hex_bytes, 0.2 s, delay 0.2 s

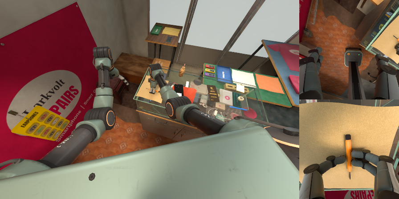R 35 689 509, 0 100 0, -30 0 -95, 12, tips 0 -17 129, 12 13 131, -12 13 130. L -231 540 449, 0 100 0, 98 0 19, 126, tips 0 75 145, 12 -74 147, -12 -74 147. Base. Camera 1014, 0 85 52, 100 0 0

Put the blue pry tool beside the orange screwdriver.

80180173A800800800DE2800800800800800800800800800800800800800800800000800800800800800800800800800800800800
